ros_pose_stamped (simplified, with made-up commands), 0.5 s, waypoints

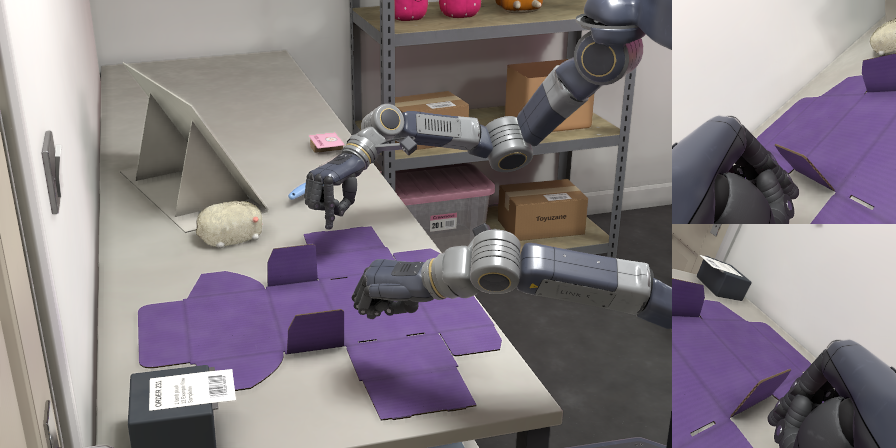R 632 -166 89, 28 35 -90, 77 47 42, 0, tips 21 44 80, 18 45 123, 6 43 74, -10 40 66, -23 39 59. L 621 174 87, 29 -33 -90, -80 43 -42, 0, tips 21 -44 80, 17 -48 124, 6 -43 75, -10 -40 66, -22 -39 60. Base. Camera 873 1368 792, -15 -90 -41, -98 18 -3
right_pose: {position: {x: 0.6322, y: -0.1661, z: 0.0894}, orientation: {x: 0.461, y: 0.858, z: 0.225, w: 0.042}}
right_gripper: {position: 0.0000}
right_thumb: {thumb_x: 0.0207, thumb_y: 0.0436, thumb_z: 0.0804}
right_index: {index_x: 0.0179, index_y: 0.0446, index_z: 0.1233}
right_middle: {middle_x: 0.0063, middle_y: 0.0433, middle_z: 0.0744}
right_ring: {ring_x: -0.0098, ring_y: 0.0404, ring_z: 0.0663}
right_little: {little_x: -0.0225, little_y: 0.0391, little_z: 0.0595}
left_pose: {position: {x: 0.6208, y: 0.1740, z: 0.0868}, orientation: {x: -0.483, y: 0.845, z: -0.224, w: 0.047}}
left_gripper: {position: 0.0000}
left_thumb: {thumb_x: 0.0211, thumb_y: -0.0439, thumb_z: 0.0803}
left_index: {index_x: 0.0172, index_y: -0.0478, index_z: 0.1245}
left_middle: {middle_x: 0.0060, middle_y: -0.0434, middle_z: 0.0747}
left_ring: {ring_x: -0.0100, ring_y: -0.0398, ring_z: 0.0663}
left_little: {little_x: -0.0222, little_y: -0.0390, little_z: 0.0596}
base: {forward: 0.0000, left: 0.0000, turn_left: 0.000}

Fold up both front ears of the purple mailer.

right_pose: {position: {x: 0.5001, y: -0.1990, z: 0.0525}, orientation: {x: 0.445, y: 0.876, z: 0.170, w: 0.069}}
right_thumb: {thumb_x: 0.0207, thumb_y: 0.0442, thumb_z: 0.0802}
right_index: {index_x: 0.0170, index_y: 0.0457, index_z: 0.1238}
right_ring: {ring_x: -0.0097, ring_y: 0.0404, ring_z: 0.0662}
right_little: {little_x: -0.0225, little_y: 0.0391, little_z: 0.0594}
left_pose: {position: {x: 0.4880, y: 0.2000, z: 0.0503}, orientation: {x: -0.468, y: 0.864, z: -0.168, w: 0.074}}
left_thumb: {thumb_x: 0.0211, thumb_y: -0.0439, thumb_z: 0.0802}
left_index: {index_x: 0.0169, index_y: -0.0474, index_z: 0.1248}
left_middle: {middle_x: 0.0060, middle_y: -0.0428, middle_z: 0.0745}
left_ring: {ring_x: -0.0101, ring_y: -0.0395, ring_z: 0.0667}
left_little: {little_x: -0.0222, little_y: -0.0389, little_z: 0.0595}
base: {forward: 0.0000, left: -0.0001, turn_left: 0.000}
